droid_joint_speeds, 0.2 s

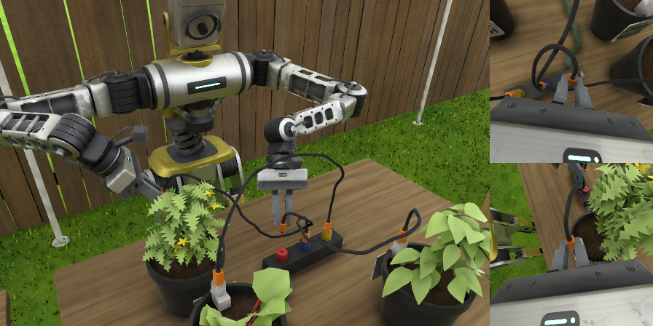R joints 94 83 -85 117 123 -71 -49, 376 -245 239, 11 61 -78, 99 -17 0, 14. L joints 81 26 -88 107 55 -71 56, 485 -5 143, 47 -27 -84, -50 -87 0, 14. Torso joints 426. Base. Camera 982 -401 668, -74 44 -51, 52 86 -1

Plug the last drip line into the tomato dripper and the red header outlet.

[-0.54, 0.22, -0.23, -0.11, 0.74, 0.78, -1.08, 1.00, -0.51, 0.20, -0.19, 0.26, -1.47, 0.54, 0.58, 1.00, 0.000, 0.000, 0.000, 0.00]
